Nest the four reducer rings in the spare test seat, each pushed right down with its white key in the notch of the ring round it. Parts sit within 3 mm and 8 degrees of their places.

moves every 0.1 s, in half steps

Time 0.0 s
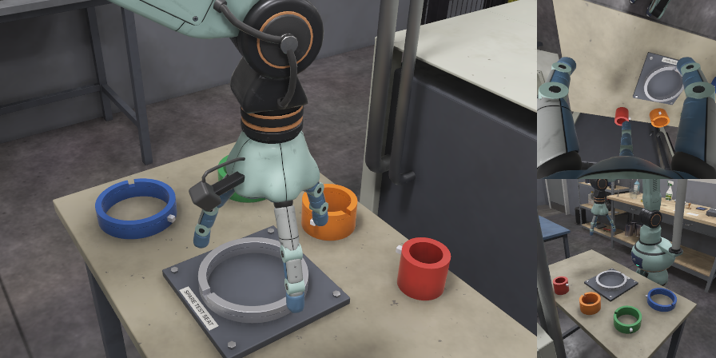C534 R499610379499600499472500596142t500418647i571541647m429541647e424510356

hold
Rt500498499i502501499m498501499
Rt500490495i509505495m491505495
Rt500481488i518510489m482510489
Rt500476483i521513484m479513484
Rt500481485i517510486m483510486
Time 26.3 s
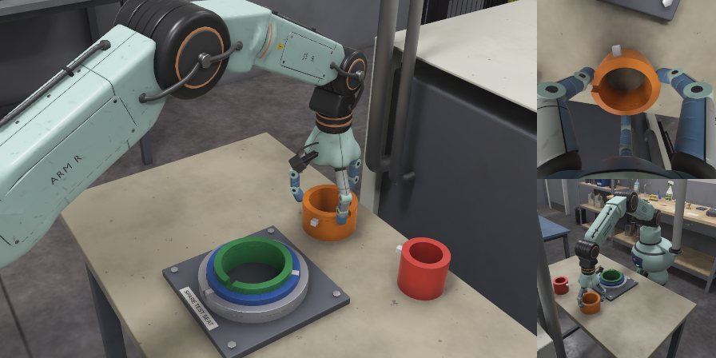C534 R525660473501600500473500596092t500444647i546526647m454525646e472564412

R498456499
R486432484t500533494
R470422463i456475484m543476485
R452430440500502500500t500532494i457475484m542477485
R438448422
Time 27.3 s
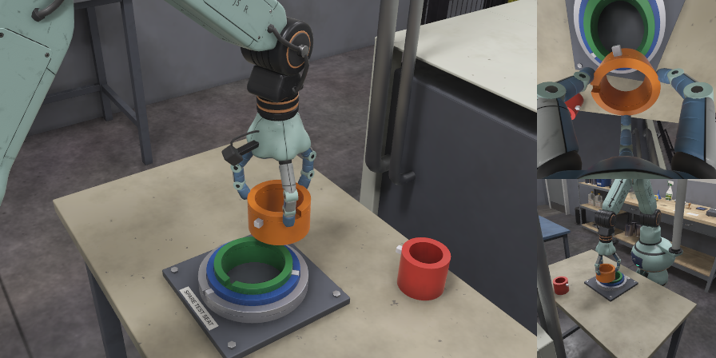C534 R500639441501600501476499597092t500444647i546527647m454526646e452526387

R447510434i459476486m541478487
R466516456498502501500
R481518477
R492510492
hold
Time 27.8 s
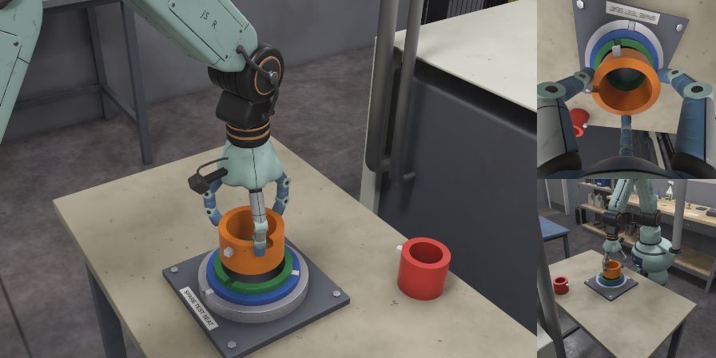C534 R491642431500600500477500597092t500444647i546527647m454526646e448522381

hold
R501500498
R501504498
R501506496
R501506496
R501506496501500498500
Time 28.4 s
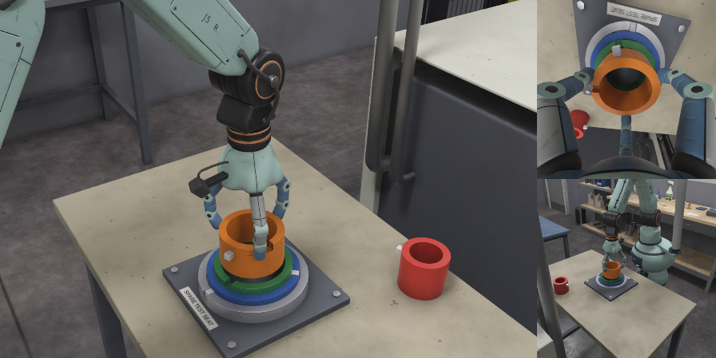C534 R491643430500600500477500597092t500444647i546527647m454526646e448522382

R501508498
R500508500
R502508501
R502508501
R500510500
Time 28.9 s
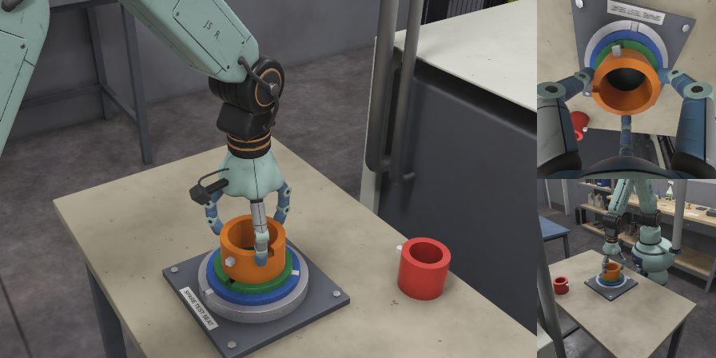C534 R492646430501600500477500597092t500444647i546527647m454526646e449523382

R498510499
R500510500
R500510500i458477486
R500510500
R500508500
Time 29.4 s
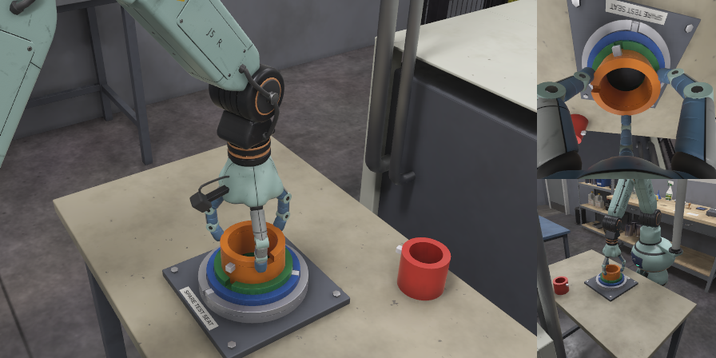C534 R492649430501600500477500597092t500444647i546527647m454526646e451524384

R501508498
R501508498
R500510500
R500510500
R500510500
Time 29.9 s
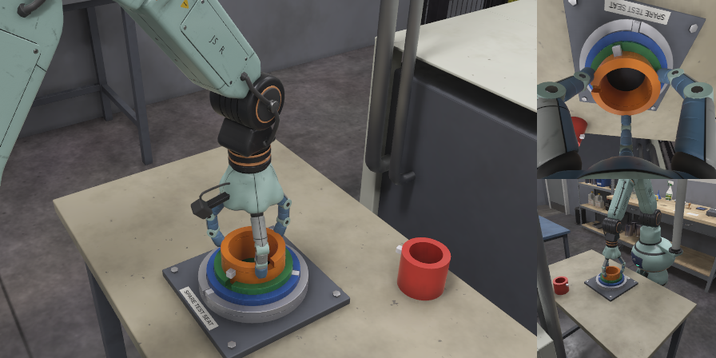C534 R492651430501600500477500597092t500444647i546527647m454526646e452525385

R500508500
R500508500
R498508499
R498510499
R500510500
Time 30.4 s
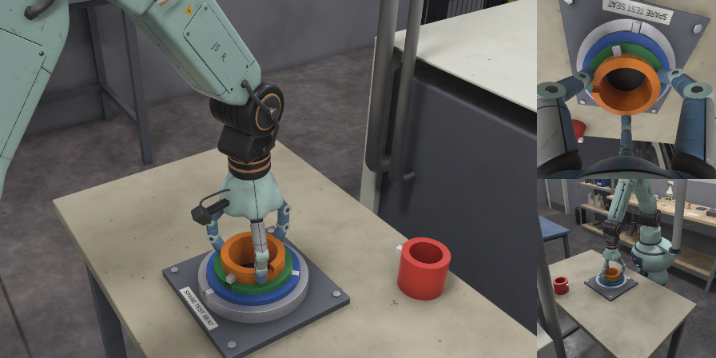C534 R492654430501600500477500597092t500444647i546527647m454526646e453526386

R500508500
R500506500
hold
hold
Rt500516499i477487497m522489497
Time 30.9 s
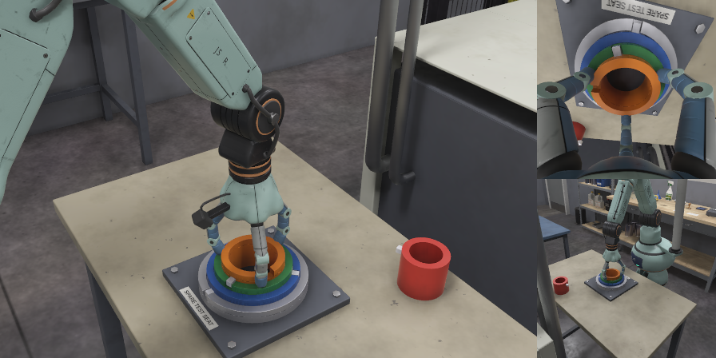C534 R492656430500600501477500597092t500444647i546527647m454526646e454527387

R500498500t500499500i500500501m500500501
Rt500498500i502501500m498501500
R500498500t500496500i503502500m497502500
Rt500494500i505503500m494504500
Rt500495500i506503500m494504500
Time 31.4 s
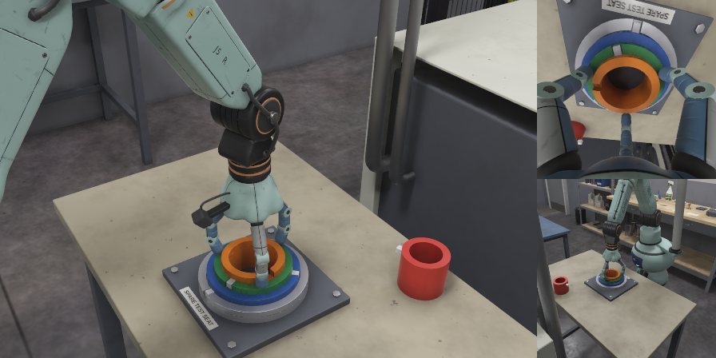C534 R492656430501600500477500597101t500440647i550529647m450528647e454527387

Rt500499500i504502500m496503500
hold
R500498500
R500480500
R506462500500502500500
R537458501500514500500
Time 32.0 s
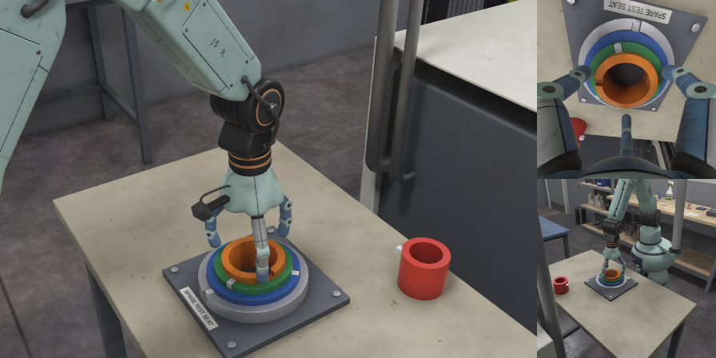C534 R492651430501600500478500597108t500438647i553531647m447531647e452525385

R572462502500528500500t500507500i497498500m503498500
R597474502501548502500
R609482503501562502500m503498500
R611490504500566500500t500501500i497498500m504498500
R611494504500568500500i497498500
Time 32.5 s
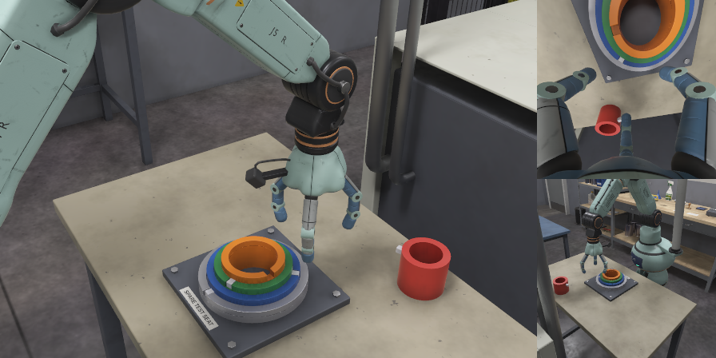C534 R517645431500600501523500597098t500445647i551529647m450529647e462531386

R609498503500568500500i497498500m504498500
R611500504501568498500t500502500i497498500
R611504504501566498500i495497500m505497500
R609508503500566500500t500515498i480489497m520489497
R596512504500556500500t500503500i494497500m506496500
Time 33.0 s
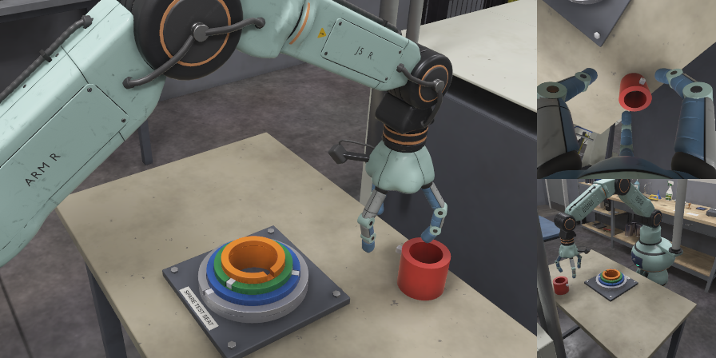C534 R547645432499600500577501564084t500449647i543524647m458524647e479549390

R576516503501540498500t500498500i504502500m496502500
R551518503501522498500m489506501
R529518501501508498500
R512510501501502498500
R504504501
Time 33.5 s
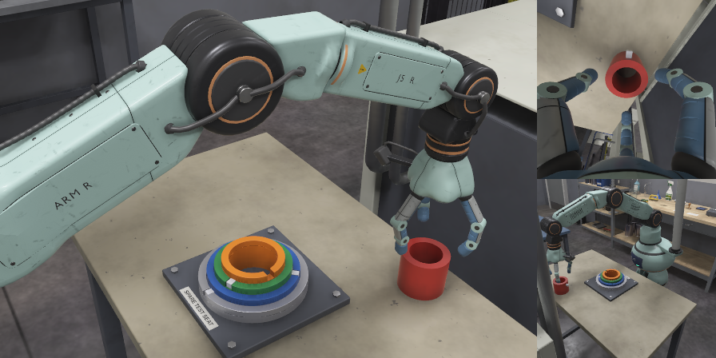C534 R560649432499600500588501547089t500447647i546526647m455526647e487563391

hold
hold
R499510502
R498524501501500498500
R498534501
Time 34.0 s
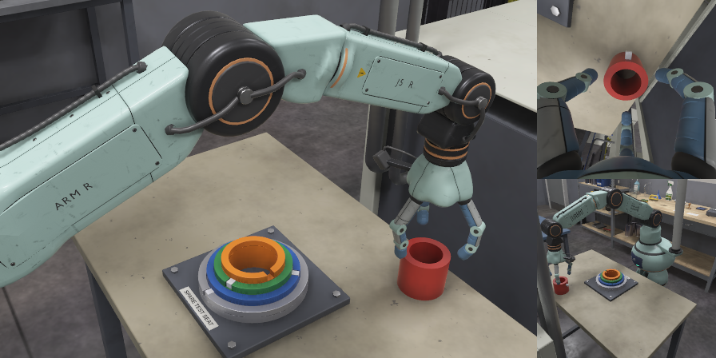C534 R559652433500600500588500547090t500447647i546526647m454526647e487563392

R499532502t500506500i495497500m505497500
R500526500t500512500i490494500m510494500
R500516500t500512500i490494500m510494500
Rt500503499i495498499m505497499
Rt500513497i483490496m517490496
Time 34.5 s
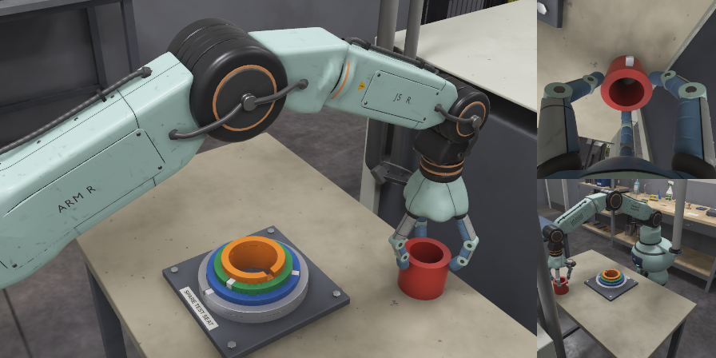C534 R559657433501600500588499547072t500456646i538522647m462522647e488565392

Rt500526492i468482487m532481487
Rt500535487i459476479m542476478
Rm541477479
hold
R500498500t500532488
R500488500m540476480
R498474499500498500500t500532489
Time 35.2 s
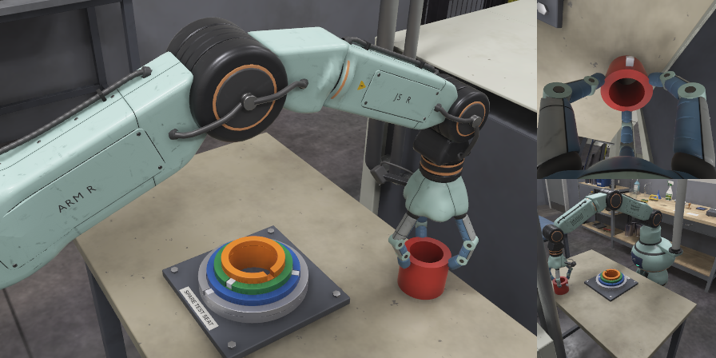C534 R559657433501600500588499547068t500459645i536521646m464521646e487565392

R490456499500482500500
R480444499500464500500
R463444499498444499500
R449450497498426499500i461477481m539476480
R441458497498418499500
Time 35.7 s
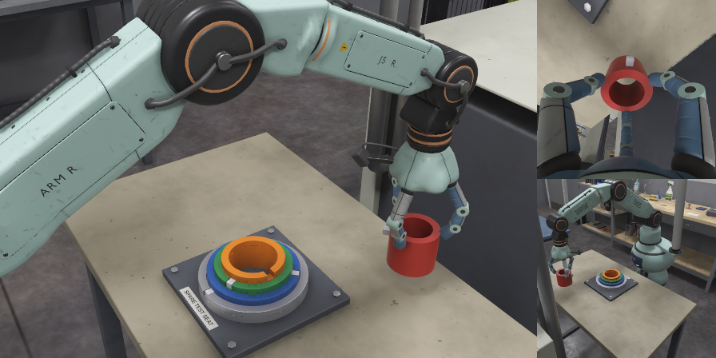C534 R552644432501600500562499579068t500459646i536521646m464521646e481552390

R437466496498420501500
R433472495498418501500
R433474497500416500500
R431478496499418502500
R431482496498420501500
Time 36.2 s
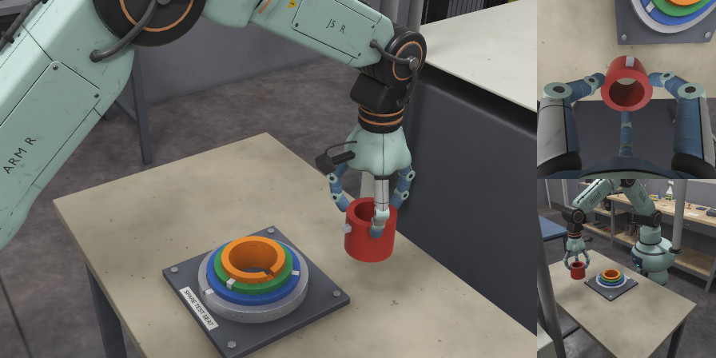C534 R534637431501600500490500599068t500459646i536521646m463521646e468537386

R431484496498418499500
R429486496498418499500
R429488496499418502500
R431492496499420502500
R429494496498418499500
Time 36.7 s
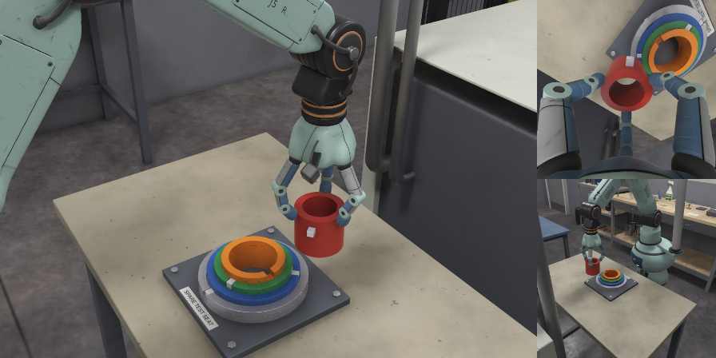C534 R515634430500600500423500564068t500459646i536521646m463521646e456526382

R429496496498418499500
R429498496499418502500
R433502497499422502500
R439506497500434500500
R449510497500450500500
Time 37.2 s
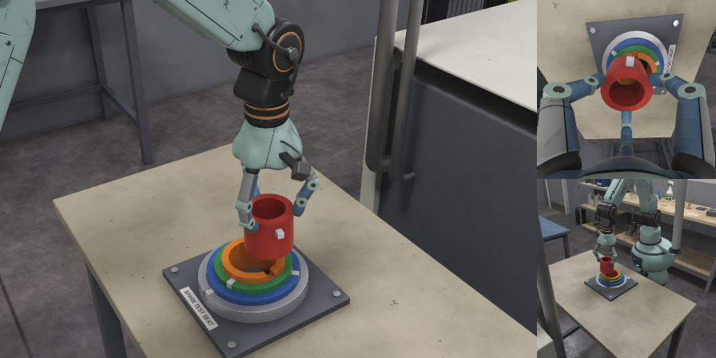C534 R496634429501600500400501497068t500459646i536521646m463521646e446520378

R467512500499472502500
R484510500499490502500
R494506500
R498502499500500500500
hold
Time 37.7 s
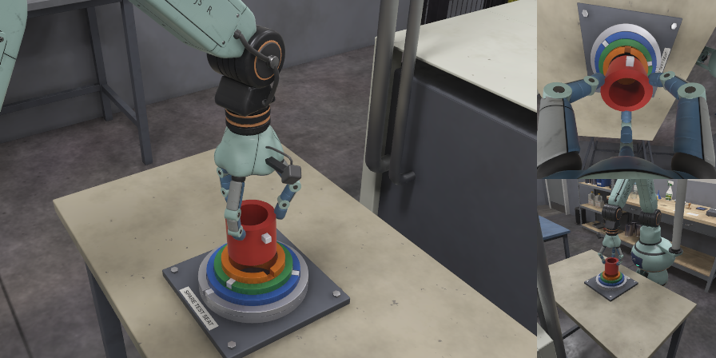C534 R491636429500600500401500483068t500459646i536521646m463521646e445519378

hold
hold
R502502501
R503506503498498501500
R503508503
R503510503499500502500t500531489i462476480m539477480
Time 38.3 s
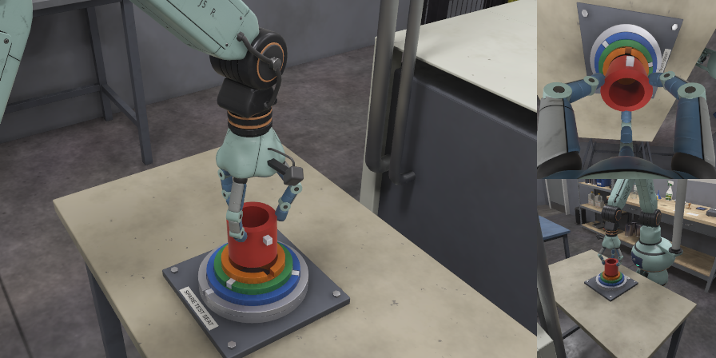C534 R492638429499600499402499483068t500459646i536521646m463521646e446520379

R502510501
R500510500
R500508500
R500510500
R500510500
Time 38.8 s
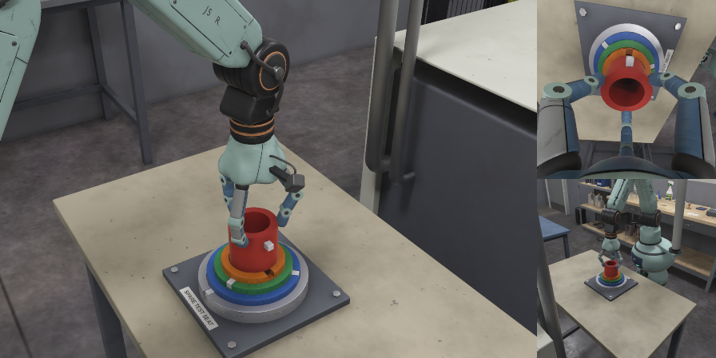C534 R492640429499600499401499483068t500459645i536521646m464521646e448521381

R500510500
R500510500
R500510500
R500510500
R500510500t500532489i461476480m539476480
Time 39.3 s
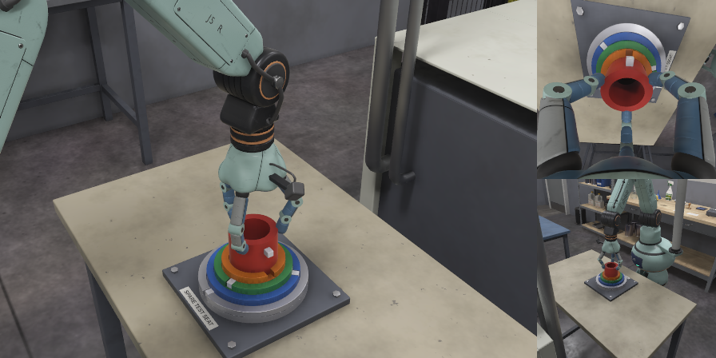C534 R492644429499600499401498483068t500459645i536521646m464521646e449522382

R500508500
R500508500
R500510500
R500512500
R500510500
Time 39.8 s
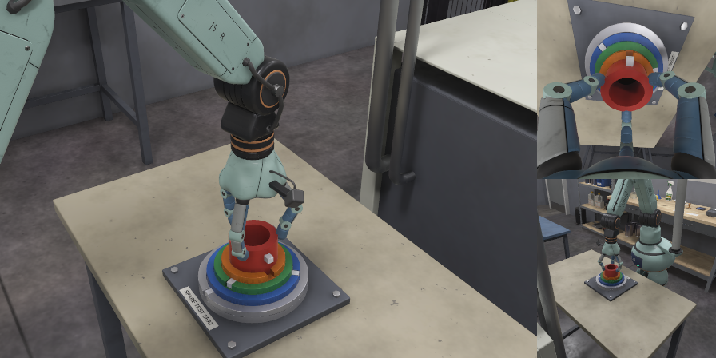C534 R492647429499600499401498483068t500459646i536521646m464521646e450524383

R500508500
R500508500
R500510500
R500510500
R500510500
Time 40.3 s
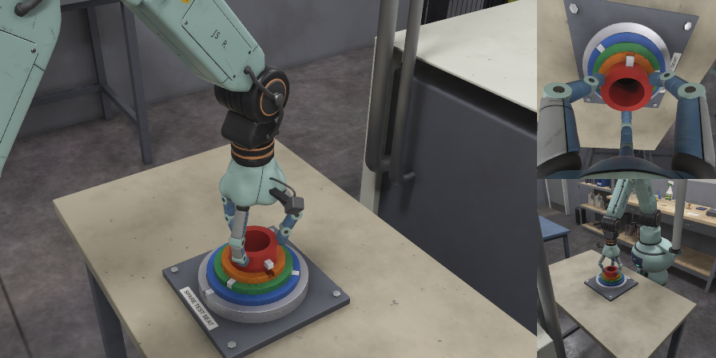C534 R492649429499600499401498483068t500459646i536521646m464521646e452525384

R500510500
R500510500
R500510500
R500510500
R500508500
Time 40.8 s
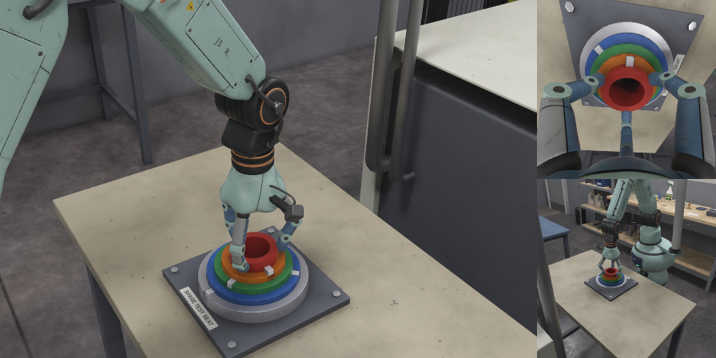C534 R492652429499600499401498483068t500459646i536521646m464521646e453526386

R500506500
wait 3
Rt500516496i479487493m521487493
R500498500t500501500i499500500m501500500
Rt500498500i502501500m498501500
Rt500496500i503502500m497502500
Rt500494500i505503500m495503500
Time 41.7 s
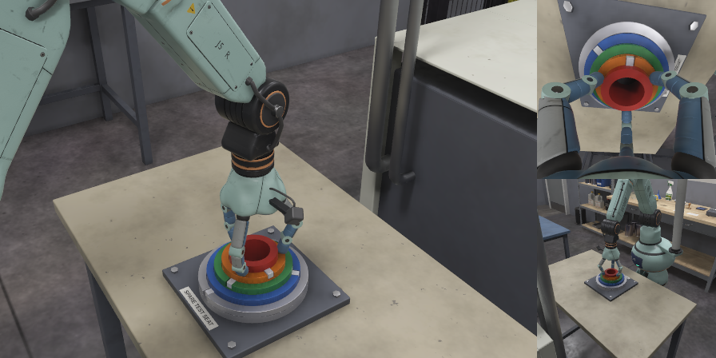C534 R492653429499600499401498483074t500456646i539522646m461523646e453526386

Rt500494500i505503500m495503500
Ri503502500m497502500
Rt500499500
R500496500t500500501
R500480500
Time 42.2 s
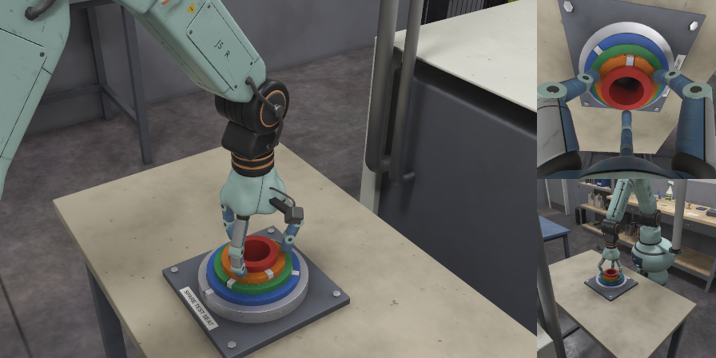C534 R492653429499600499401499483083t500450646i543525646m457525646e453526386

R499460498
R494438492
R483422485
R470420472
R459424460
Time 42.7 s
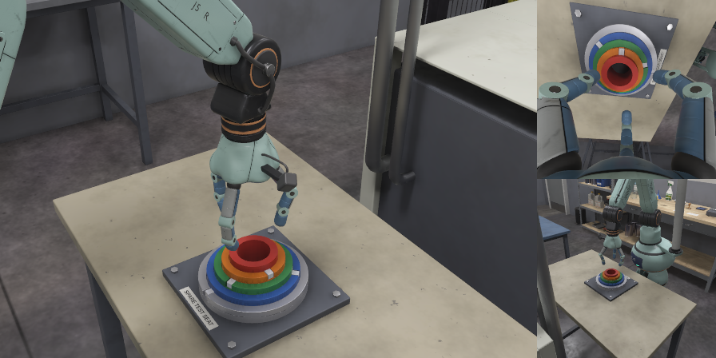C534 R489636426499600500401499483083t500450647i543525646m457525646e443518376

R455442457
R459458460
R472476474
R483488485
R495496495
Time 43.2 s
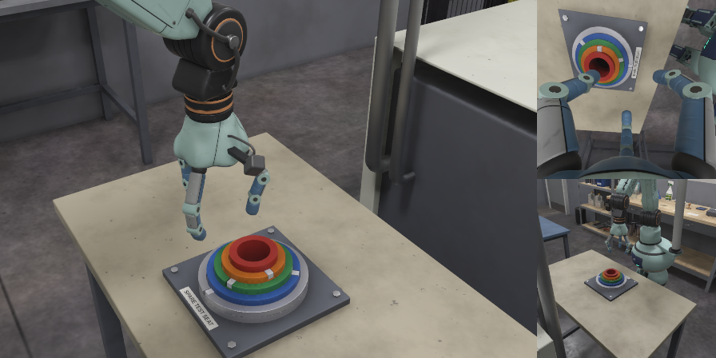C534 R479626418499600500401499483083t500450647i543525646m457525646e432513365

hold
R501500498
hold
R500500500
hold
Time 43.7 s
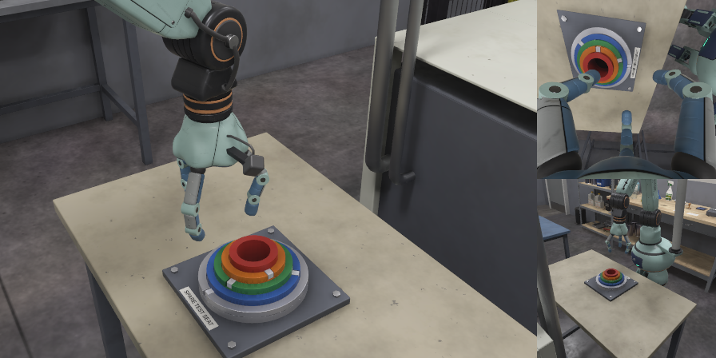C534 R479625417499600499401499483083t500450647i543525646m457525646e432513365

hold
hold
hold
hold
hold
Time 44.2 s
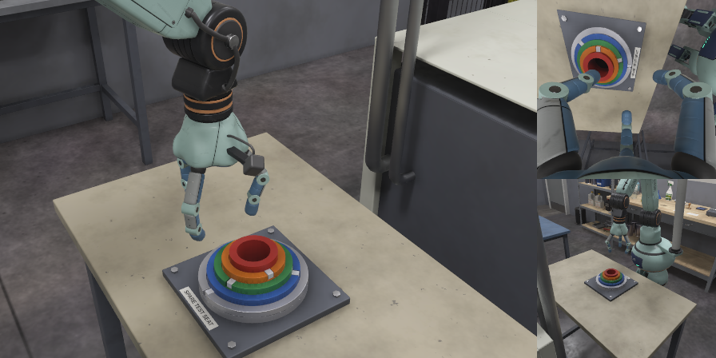C534 R479626417499600499401499483083t500450647i543525646m457525646e432513365

done
